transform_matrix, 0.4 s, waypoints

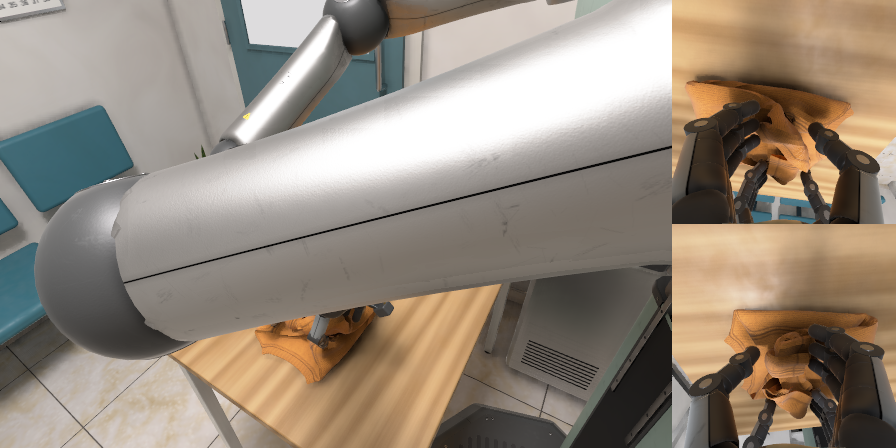R 527 -7 52, -8 -4 -100, -28 -96 6, 56, tips 0 -38 145, 23 36 147, 0 36 147, -23 36 147. L 422 16 53, 13 -11 -99, 28 96 -7, 56, tips 0 38 145, 23 -36 147, 0 -36 147, -23 -36 147. Base. Camera 245 423 618, 28 -74 -61, -95 -29 -8
right matrix: 0.956 -0.282 -0.085 0.527 -0.286 -0.957 -0.041 -0.007 -0.070 0.063 -0.996 0.052; gripper: 0.056; thumb: 0.000 -0.038 0.145; index: 0.023 0.036 0.147; middle: 0.000 0.036 0.147; ring: -0.023 0.036 0.147
left matrix: -0.951 0.283 0.127 0.422 0.271 0.957 -0.108 0.016 -0.152 -0.068 -0.986 0.053; gripper: 0.056; thumb: 0.000 0.038 0.145; index: 0.023 -0.036 0.147; middle: 0.000 -0.036 0.147; ring: -0.023 -0.036 0.147
base: 0.000 0.000 0.000

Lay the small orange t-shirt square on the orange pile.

right matrix: 0.957 -0.283 -0.068 0.545 -0.282 -0.959 0.020 0.058 -0.071 0.000 -0.998 0.049; thumb: 0.000 -0.037 0.145; index: 0.023 0.035 0.146; middle: 0.000 0.035 0.147; ring: -0.023 0.035 0.147
left matrix: -0.946 0.291 0.141 0.445 0.287 0.957 -0.047 0.080 -0.148 -0.004 -0.989 0.049; thumb: 0.000 0.037 0.145; index: 0.023 -0.036 0.146; middle: 0.000 -0.035 0.147; ring: -0.023 -0.035 0.147
